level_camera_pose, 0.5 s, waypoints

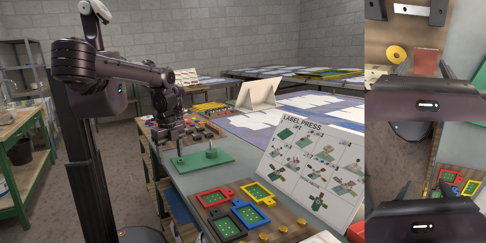R -75 364 761, 0 100 0, 82 0 57, 70. L -62 521 1381, 0 100 0, 34 0 -94, 76. Base. Camera 575, -3 29 96, 100 9 0
R481591440500600500582500557070 L485630595500600500534500406076 B500500500

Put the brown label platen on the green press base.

L484630595500600500533500406047
